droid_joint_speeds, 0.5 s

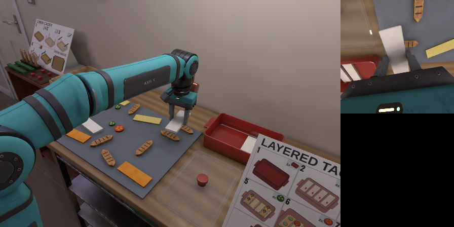R joints -17 0 95 0 84 -12, 636 179 117, 0 1 -100, -48 87 1, 47. Camera 208 -360 620, 48 67 -57, 82 -56 3

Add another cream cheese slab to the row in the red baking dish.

[0.29, 0.33, -0.40, -0.01, 0.07, -0.11, 0.60]
